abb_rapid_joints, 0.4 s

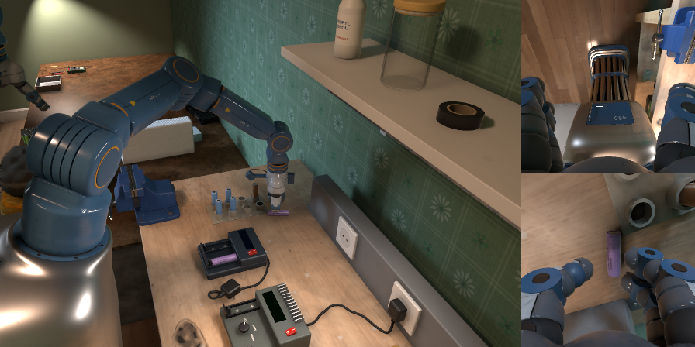R joints 32 73 -67 75 73 53 -78, 277 -648 63, 3 -2 -100, 91 -41 3, 28, tips 0 -26 116, 15 24 117, -15 25 117. L joints -33 34 -7 96 -16 60 126, 448 -8 382, 0 0 -100, 0 -100 0, 115, tips 0 72 116, 15 -71 117, -15 -71 117. Torso joints 391. Camera -625 -254 787, 79 -30 -54, -35 -94 1
T_ROB_R: MoveAbsJ [31.6,73.2,-66.8,74.9,73.0,52.9,-78.4], vmax, fine, tool0;
T_ROB_R: g_MoveTo 27.8;
T_ROB_R: Set_thumb [0.0,-26.0,115.9];
T_ROB_R: Set_index [15.1,24.3,117.2];
T_ROB_R: Set_middle [-15.1,24.5,117.2];
T_ROB_L: MoveAbsJ [-33.5,34.3,-7.2,96.3,-15.9,59.9,126.4], vmax, fine, tool0;
T_ROB_L: g_MoveTo 114.6;
T_ROB_L: Set_thumb [0.0,72.0,115.6];
T_ROB_L: Set_index [15.2,-70.7,117.3];
T_ROB_L: Set_middle [-15.2,-70.7,117.3];
Set_torso [390.7];

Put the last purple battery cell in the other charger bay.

T_ROB_R: MoveAbsJ [35.8,77.7,-66.1,66.9,74.2,53.8,-80.4], vmax, fine, tool0;
T_ROB_R: g_MoveTo 28.4;
T_ROB_R: Set_thumb [0.0,-26.2,116.1];
T_ROB_R: Set_index [15.1,24.2,118.1];
T_ROB_R: Set_middle [-15.1,24.4,117.9];
T_ROB_L: MoveAbsJ [-33.5,34.3,-7.2,96.2,-15.9,60.0,126.4], vmax, fine, tool0;
